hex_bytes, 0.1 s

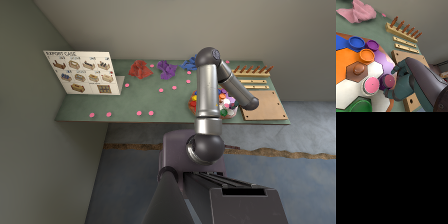R 494 739 390, 0 100 0, 57 0 82, 30, tips 15 16 125, 15 78 126, 6 43 74, -10 41 65, -22 40 58. Base. Camera 798, 0 91 41, 100 0 0

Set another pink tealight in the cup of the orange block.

8048047B08017FF7F2AF9800800800800800800800800800800800800800800800800800800
